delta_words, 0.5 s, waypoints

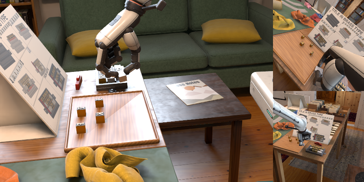R -68 411 1050, 9 100 0, -94 8 -34, 6, tips 24 47 155, 25 85 157, 9 64 90, -15 60 80, -31 59 73. Camera 474, -2 40 91, 100 5 0

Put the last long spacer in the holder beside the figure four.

R left 9 down 11 away 70 tipaway 1 cw 13 tipright 1 close 6t501508496i501493496m500500500r500500500l501500500
